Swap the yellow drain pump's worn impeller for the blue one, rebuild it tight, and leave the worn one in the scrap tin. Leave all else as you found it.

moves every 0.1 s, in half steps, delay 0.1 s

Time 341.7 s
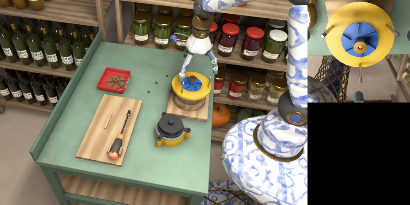C547 R544669452500600500562500578140t500422647i567539647m432539647e584562397

R484500466500428500500t500503500i497498500m503498500
R482500462500420500500t500503500i496498500m503498500
R480498461500418500500t500503500m503498500
R480500461500418500500t500503500
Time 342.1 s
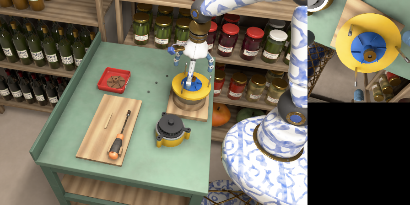C547 R541669444500600500511500599131t500426647i563536647m436537647e586561395

R479500460500418500500t500501501i497498501m503498501
R477498461500418500500t500508501i488493502m512493502
R480498461500418500500t500499500i499500500m501500500
R482500462500418500500t500507500i491495501m509495501
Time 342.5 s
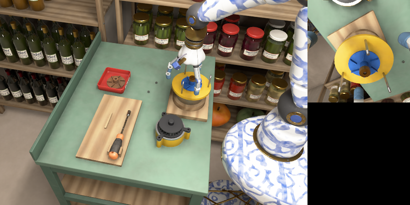C547 R536669436500600501452500588116t500431648i556532648m444533648e588560393

R480500461500418500500t500497498i506504498m494503498
R480500461498420499500t500498499
R480500461498418499500
R480500461500418500500
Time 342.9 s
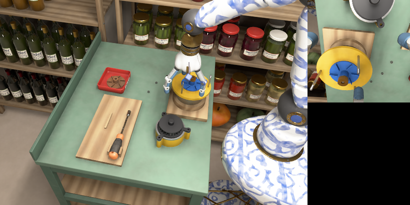C547 R532669428500600500411500545125t500429647i561535647m439535647e588560391

R480500461500418500500
R480500461500418500500i501500500
R479500462500418500500
R480500461500418500500
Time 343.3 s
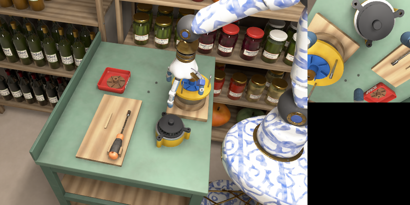C547 R528669420500600500401500486128t500428647i562536647m438536647e588560390

R482504462500420500500
R482522465500424500500
R482546468500432500500
R488564477500452500500
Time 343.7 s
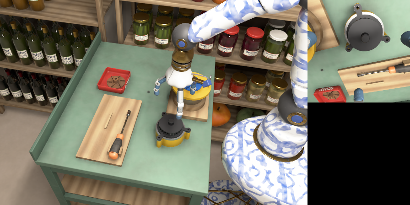C547 R524674412500600500423500436128t500428647i562536647m438536647e584561390

R493572487500472500500
R498558493500486500500
R498536496499492502500
R500516497
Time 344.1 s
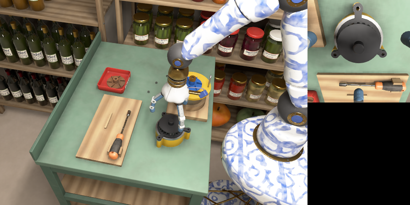C547 R523686410500600500434500425128t500428647i562536647m438536647e576564394

hold
hold
hold
R499516502
R497534503
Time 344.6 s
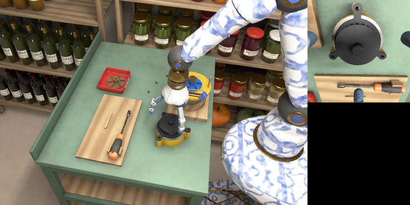C547 R523687410500600500434500425128t500428647i562536647m438536647e575565395

R497554503
R500568503
R500572503
R499564502
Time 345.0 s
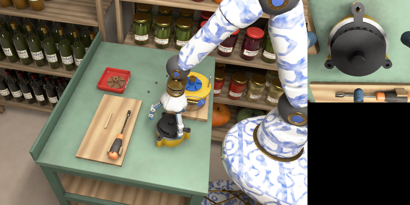C547 R523700410500600500434500425128t500428647i562536647m438536647e565570399

R500544500
R500526500
R500512500
R500504500
